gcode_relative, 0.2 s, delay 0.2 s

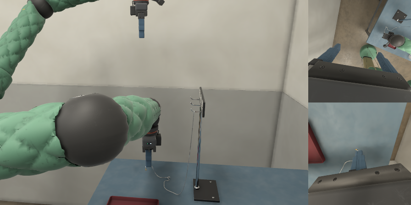R 712 160 61, 0 0 -100, 0 100 0, 0. L 695 438 515, 0 0 -100, 0 -100 0, 110. Camera 677 -708 558, 6 96 -29, 100 -6 0

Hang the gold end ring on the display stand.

T1 G91 G1 X4.6 Y-3.6 Z18.4 A-0.1 B0.1 C-8.9 S0.0
T2 G91 G1 X0.4 Y0.0 Z-0.2
